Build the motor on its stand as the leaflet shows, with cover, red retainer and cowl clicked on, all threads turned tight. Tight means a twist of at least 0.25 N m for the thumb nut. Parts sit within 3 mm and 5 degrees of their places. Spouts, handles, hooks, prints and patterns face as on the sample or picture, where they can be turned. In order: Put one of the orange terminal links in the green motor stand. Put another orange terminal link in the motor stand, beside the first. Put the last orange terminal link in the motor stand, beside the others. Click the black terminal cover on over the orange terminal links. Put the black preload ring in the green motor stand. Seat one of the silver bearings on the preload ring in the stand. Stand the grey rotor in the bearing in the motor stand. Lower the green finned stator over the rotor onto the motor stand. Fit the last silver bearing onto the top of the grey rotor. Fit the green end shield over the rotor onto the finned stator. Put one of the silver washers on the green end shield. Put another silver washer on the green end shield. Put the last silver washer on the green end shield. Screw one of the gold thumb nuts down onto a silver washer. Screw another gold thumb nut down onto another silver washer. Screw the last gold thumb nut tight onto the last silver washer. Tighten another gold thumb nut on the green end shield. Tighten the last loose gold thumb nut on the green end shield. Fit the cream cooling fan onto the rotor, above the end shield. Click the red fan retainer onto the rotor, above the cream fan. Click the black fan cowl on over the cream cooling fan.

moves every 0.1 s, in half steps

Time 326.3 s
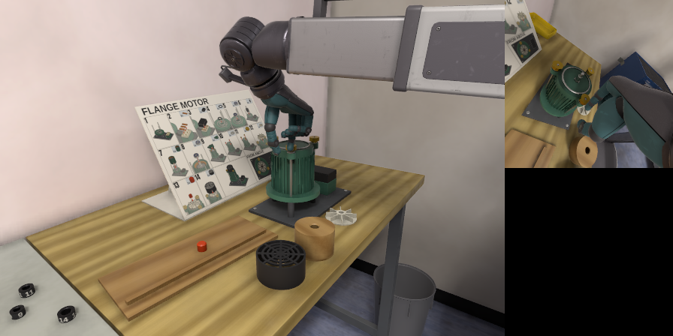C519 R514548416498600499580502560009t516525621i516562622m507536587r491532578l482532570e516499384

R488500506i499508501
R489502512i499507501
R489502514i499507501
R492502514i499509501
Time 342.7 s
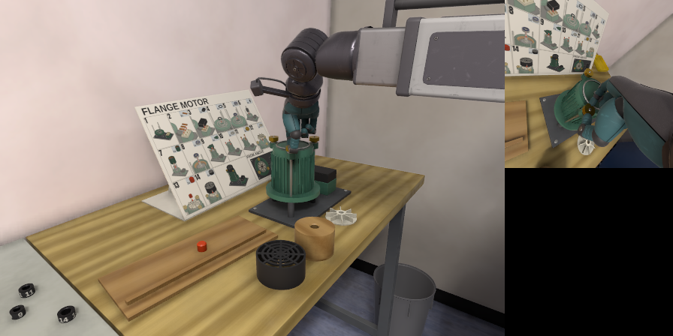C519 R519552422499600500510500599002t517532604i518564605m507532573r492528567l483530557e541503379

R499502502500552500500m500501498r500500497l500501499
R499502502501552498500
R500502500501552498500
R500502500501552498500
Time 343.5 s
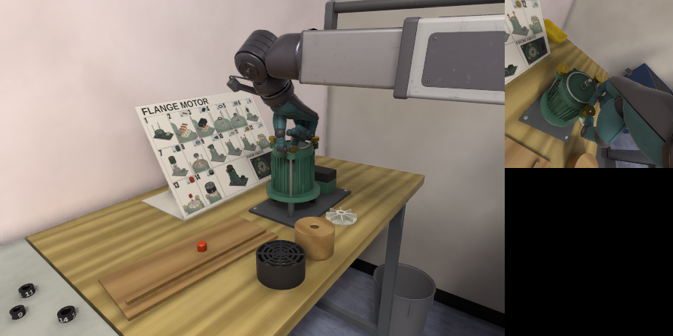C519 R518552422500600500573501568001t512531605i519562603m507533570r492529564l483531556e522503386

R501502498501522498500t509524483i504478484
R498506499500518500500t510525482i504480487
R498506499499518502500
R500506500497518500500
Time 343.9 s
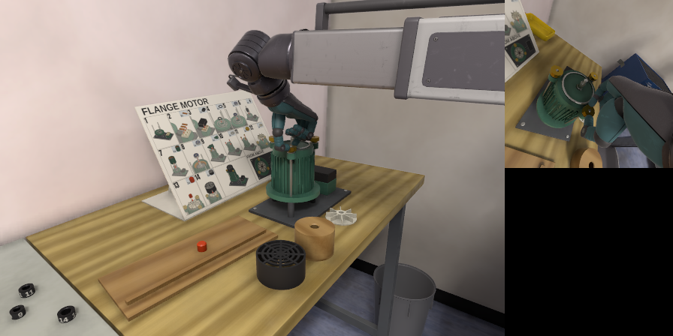C519 R518552422499600501581500558001t513532606i519562603m507533570r492529564l483531556e519503389

R500506500498518499500
R500506500500518500500
R500506500499518502500t510525481i504480488
R499506502497518500500
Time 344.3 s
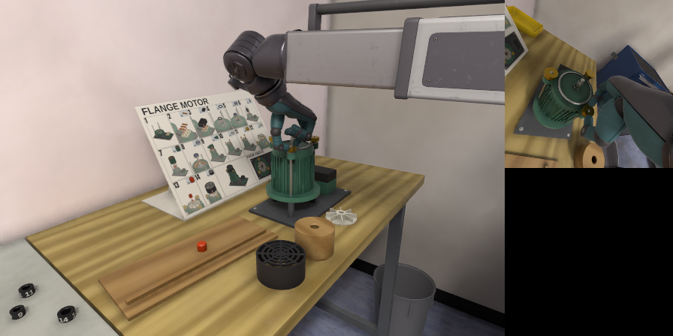C519 R518552422500600501588500548001t513532606i519562603m507533570r492529564l483531556e517503391

R499506502497518500500
R499506502499518502500t510525479
R499500502500496500500
hold
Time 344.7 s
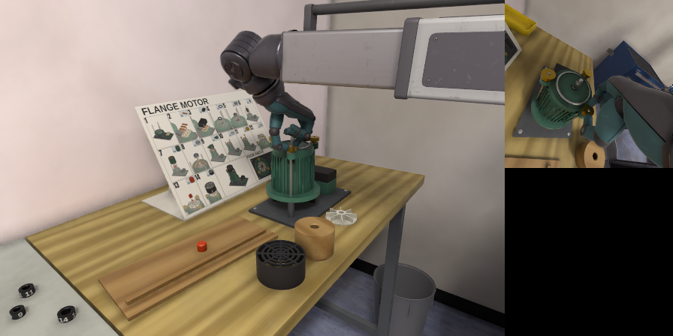C519 R518552422500600501589499546000t515532606i519563604m507533570r492529564l483531556e515503392

R500502503
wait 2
Rt506519486i502485492
R499502504499504502500t502506496i500495498r500500499l500500501
Rt500499500i500501500r500500501l499500500
R500502503r499500500l501500500
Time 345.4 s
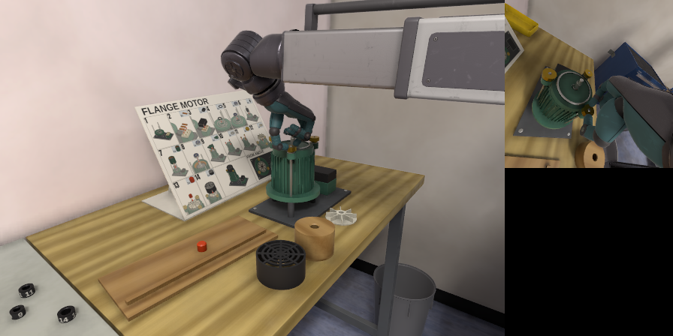C519 R518551422500600501589500545001t514532606i518563604m507533570r492529565l483531556e516503392

Rt501498500i500501500r500500499l501500500
Ri500502501r500500499
Rt501496500i500505501
R500500503t501492499i499509501m500501506r500500503l500500505
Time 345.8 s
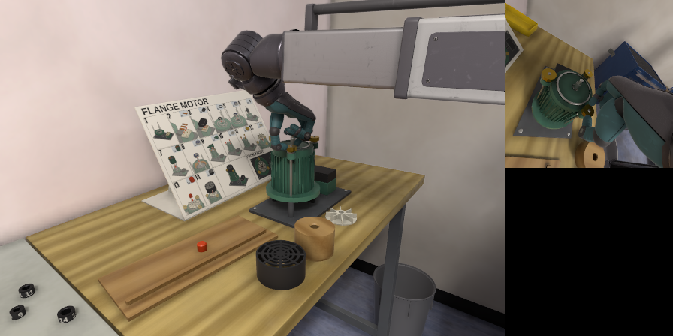C519 R518552422500600501589500545006t515528606i519566604m507533570r492529565l483531556e516503392

R500490503498498499500t502493499i498510501m500501511r500501506
R500478503t502497499i499504501m500502511l499500507
R498468509500496500500i499499500m499503508l499501509
R494464518500490500500t501501499i500498500m499502506r500501503
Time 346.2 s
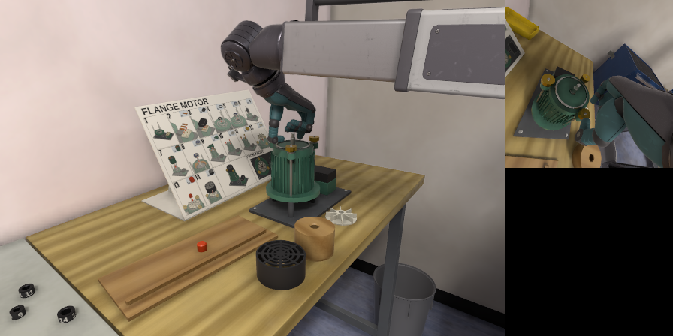C519 R518546423500600500588500547015t517523605i517572605m506535583r492530572l482531565e516499393

R488474536500480500500m500501503r499501503l500501504
R486488552500472500500i500499500m500501503r499501503l500501502
R484498561500468500500r499501503l500501502
R481502561499466502500r500501503
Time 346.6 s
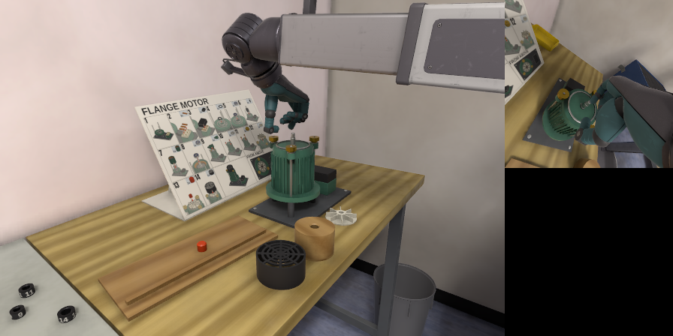C519 R515544434500600499577500564015t517524604i517571605m506536586r491531576l481532568e516496398

R480502563500466503500
R483502560502468501500l501500501
R487500548502474501500r500500501l501500502
R490500533500476500500l500500501
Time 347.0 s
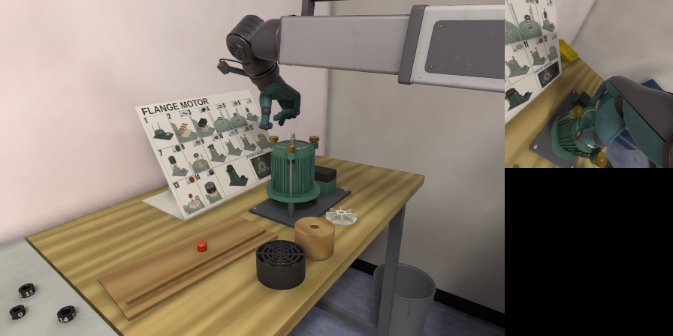C519 R511544444500600499563501577015t517524604i517571605m506536586r491532578l482533570e516496405

R494500518502452501500l500500501
R498502506502424501500
R502500501500410503500
R502500501500408503500
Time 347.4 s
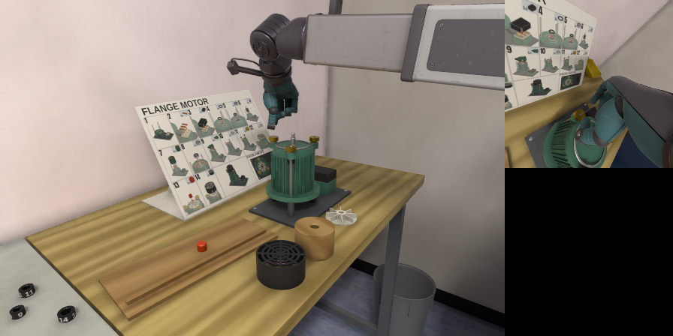C519 R511544446500600499513501599015t517524604i517571605m506536586r491532578l482532570e527496402

R500500500500408503500
R500500500502412501500
R500500500502444501500
R500500500500478503500
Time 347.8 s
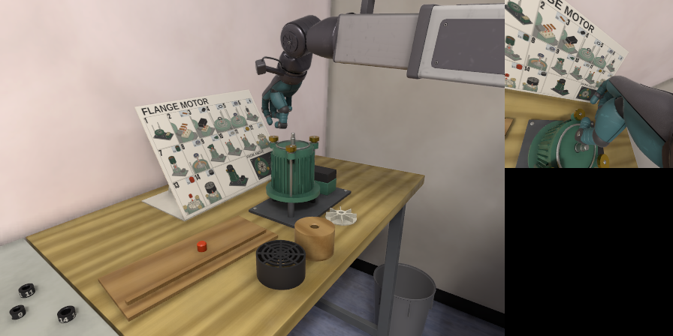C519 R511544446501600500464500593015t517524604i517571605m506536586r491532578l482532570e541496404

hold
hold
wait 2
R500502500
R500504500
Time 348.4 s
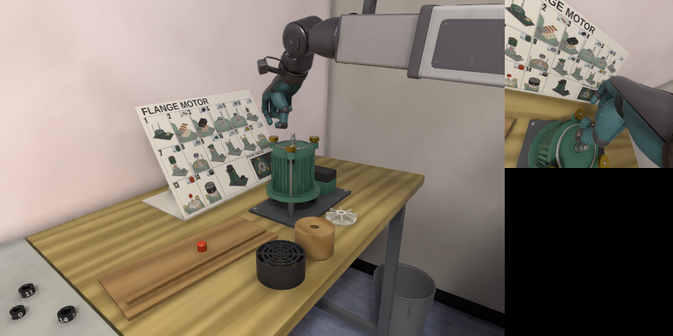C519 R511544446500600499463500593015t517524604i517571605m506536586r491532578l482532570e542496404

hold
hold
hold
R499508502
R499520502
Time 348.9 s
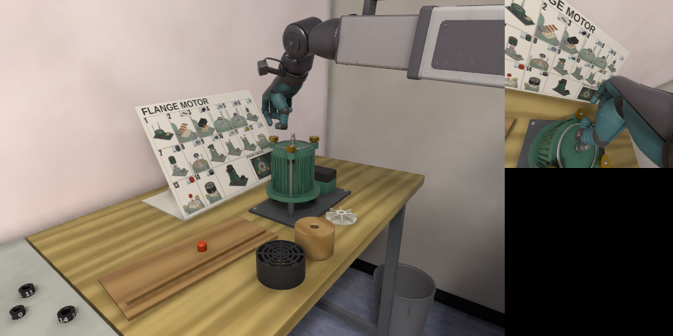C519 R511545446500600499463500593015t517524604i517571605m506536586r491532578l482532570e542497404

R499530502501498498500
R502536501
R502528501
R499518502
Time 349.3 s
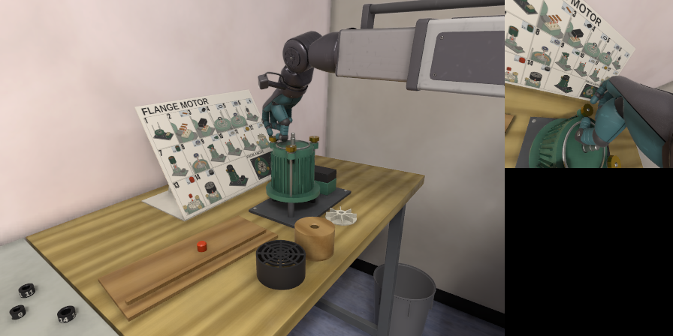C519 R511551446500600500463500593015t517524604i517571605m506536586r491532578l482532570e542503403

R499508502
hold
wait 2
Rt500503500i500497500
Rt500505500i501495500
